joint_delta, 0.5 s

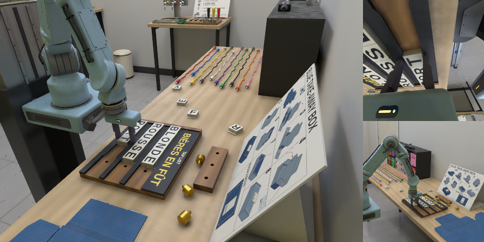R joints 37 33 12 126 -20 26 -110, 417 -181 42, 0 3 -100, -100 0 0, 42. Torso joints 511. Base. Camera 868 -736 473, -34 80 -49, 93 38 -4

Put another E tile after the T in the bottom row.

R370455487538530499590499
